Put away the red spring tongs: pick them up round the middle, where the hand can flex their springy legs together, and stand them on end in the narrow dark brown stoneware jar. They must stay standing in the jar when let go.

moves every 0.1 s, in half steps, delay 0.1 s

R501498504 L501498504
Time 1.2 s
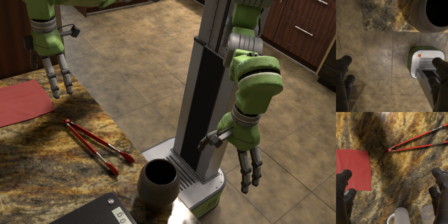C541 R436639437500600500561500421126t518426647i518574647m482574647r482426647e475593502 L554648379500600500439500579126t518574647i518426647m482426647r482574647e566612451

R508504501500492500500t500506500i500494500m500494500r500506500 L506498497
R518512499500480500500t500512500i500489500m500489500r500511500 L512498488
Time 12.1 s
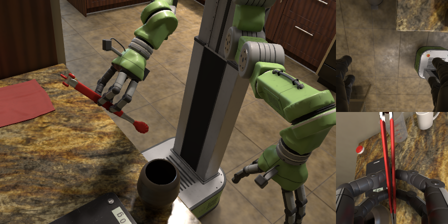C541 R478631405453562436449540576006t518488641i518510641m482511641r482490641e510625515 L572647356500600500439500579126t518574647i518426647m482426647r482574647e572605431

R569462466478468540500
R569468466476468540500
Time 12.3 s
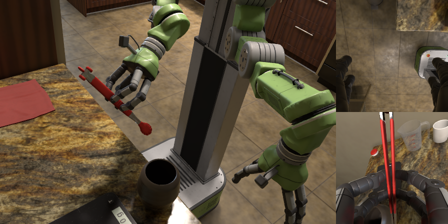C541 R488625400453546424431535564006t518488641i518510641m482511641r482490641e515629518 L572647356500600500439500579126t518574647i518426647m482426647r482574647e572605431

R571472466477468542500
R573480465479468542500
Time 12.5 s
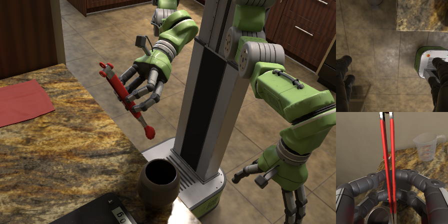C541 R495622395457532416419528552006t518488641i518510641m482511641r482490641e517632520 L572647356500600500439500579126t518574647i518426647m482426647r482574647e572605431

R573486465478468540500
R566494469480470536500t500520488r500524487
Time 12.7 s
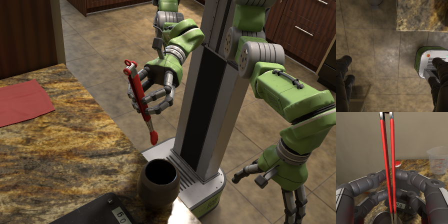C541 R502619392461522411412520543006t518488641i518510641m482511641r482490641e518633520 L572647356500600500439500579126t518574647i518426647m482426647r482574647e572605431

R555500475483476531500
R542502483488482522500
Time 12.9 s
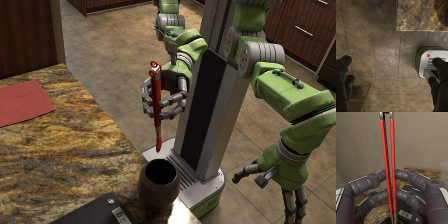C541 R509618388469511406406511532006t518488641i518510641m482511641r482490641e519635521 L572647356500600500439500579126t518574647i518426647m482426647r482574647e572605431

R531502489490486516500
R515500495495492509500
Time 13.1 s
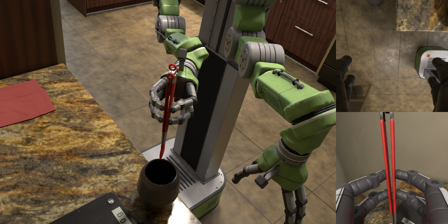C541 R514619386475504403403503525006t518488641i518510641m482511641r482490641e519637521 L572647356500600500439500579126t518574647i518426647m482426647r482574647e572605431

R504500501498496502500
hold
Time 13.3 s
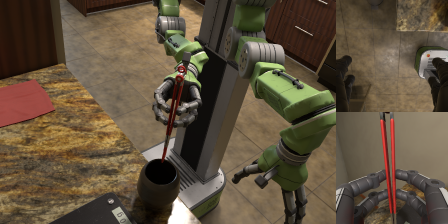C541 R517619385478501403403500522006t518488641i518510641m482511641r482490641e519637520 L572647356500600500439500579126t518574647i518426647m482426647r482574647e572605431

hold
hold
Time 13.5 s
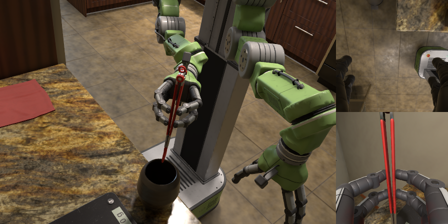C541 R517619385479500402402500521006t518488641i518510641m482511641r482490641e519637521 L572647356500600500439500579126t518574647i518426647m482426647r482574647e572605431

hold
R498498502
hold
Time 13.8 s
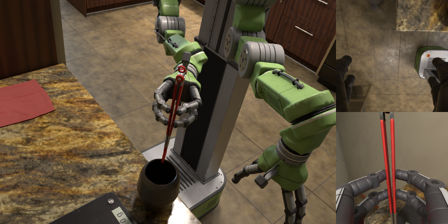C541 R516619385479500402402500521006t518488641i518510641m482511641r482490641e519637521 L572647356500600500439500579126t518574647i518426647m482426647r482574647e572605431

hold
hold
R500514500
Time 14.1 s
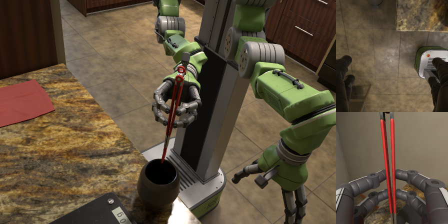C541 R516619384479500402402500521006t518488641i518510641m482511641r482490641e519637520 L572647356500600500439500579126t518574647i518426647m482426647r482574647e572605431

R500534498
R500556498
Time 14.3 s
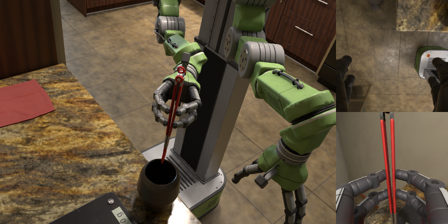C541 R516620384479500402402500521006t518488641i518510641m482511641r482490641e519637520 L572647356500600500439500579126t518574647i518426647m482426647r482574647e572605431

R500568500
R501574504
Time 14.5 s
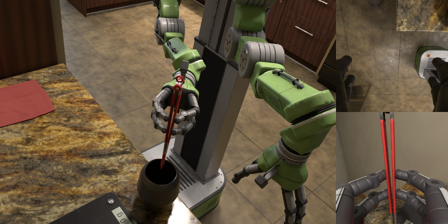C541 R516626383478501402402500522006t518488641i518510641m482511641r482490641e519639520 L572647356500600500439500579126t518574647i518426647m482426647r482574647e572605431

R501574504
R501570504
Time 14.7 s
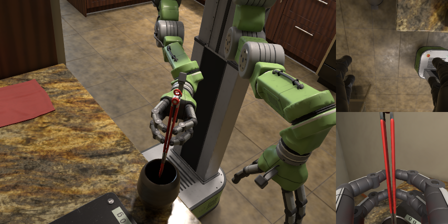C541 R516634383478500402402500522006t518488641i518510641m482511641r482490641e519642521 L572647356500600500439500579126t518574647i518426647m482426647r482574647e572605431

R501560504
R503548504
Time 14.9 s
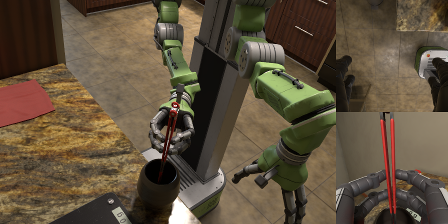C541 R516644383478500402402500522006t518488641i518510641m482511641r482490641e519646521 L572647356500600500439500579126t518574647i518426647m482426647r482574647e572605431

R501532504
R501516504
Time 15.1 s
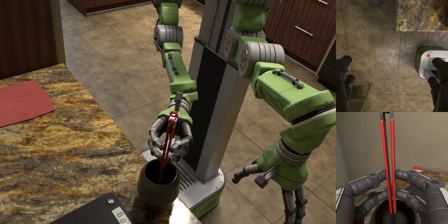C541 R516648383479500402402500521006t518488641i518510641m482511641r482490641e519646522 L572647356500600500439500579126t518574647i518426647m482426647r482574647e572605431

hold
hold
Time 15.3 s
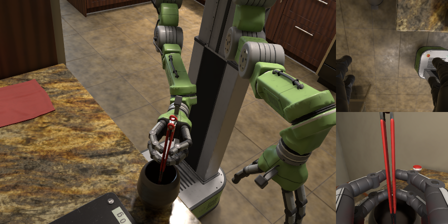C541 R516651383479500402402500521006t518488641i518510641m482511641r482490641e519647522 L572647356500600500439500579126t518574647i518426647m482426647r482574647e572605431

hold
hold
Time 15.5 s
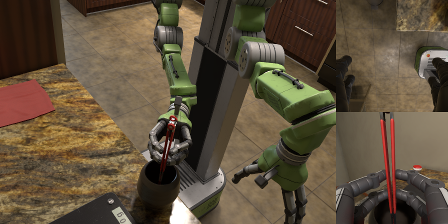C541 R516651383479500402402500521006t518488641i518510641m482511641r482490641e519647522 L572647356500600500439500579126t518574647i518426647m482426647r482574647e572605431

R501502504
R501506504
R501508504
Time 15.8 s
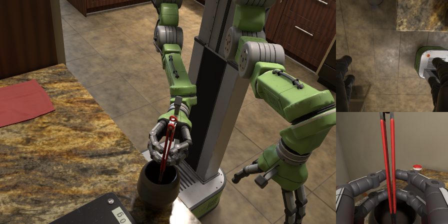C541 R516651383479500402402500521006t518488641i518510641m482511641r482490641e519647522 L572647356500600500439500579126t518574647i518426647m482426647r482574647e572605431

R501508504t500521488r500524488
R501510504
